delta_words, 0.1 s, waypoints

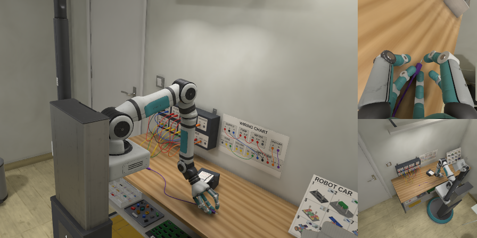R 240 895 1201, 56 65 -50, -78 23 -58, 42, tips 0 -36 146, 35 -12 147, 22 29 147, -1 14 147, -6 -9 145. Base. Camera 1688, 3 34 94, 100 -9 0

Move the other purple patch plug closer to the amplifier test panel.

R left 9 up 71 away 8 close 15t500500500i500500500m500500500r498489496l503510497 B500500500
